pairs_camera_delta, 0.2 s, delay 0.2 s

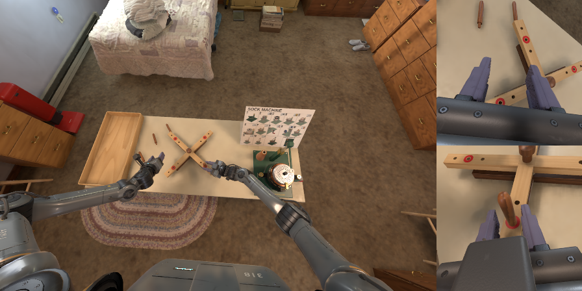R -75 130 936, -78 -12 61, 39 -86 33, 34. L -348 64 841, -7 -42 90, 93 -35 -9, 52. Base. Camera 1013, 0 -36 -93

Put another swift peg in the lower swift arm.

R: position x=+48 y=-6 z=-50 rotation rx=+0.5 ry=+2.2 rz=+3.9 | base forward=+0 left=+0 turn_left=+0.0
